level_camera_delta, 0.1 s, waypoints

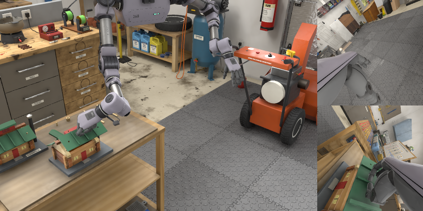R -357 839 1224, -42 85 31, -77 -15 -62, 0, tips 15 37 108, 21 52 110, 5 45 63, -12 42 56, -28 40 51. L 427 824 1760, 0 100 0, -41 0 91, 96, tips 15 12 123, 26 -105 124, 5 -106 125, -16 -106 122, -40 -102 103. Base. Camera 1755, 0 49 87, 100 1 0

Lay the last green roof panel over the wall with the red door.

R491530493502499503501t504522486i498480484m500500500r500500500l500500500 L500500500500500500500 B500500500
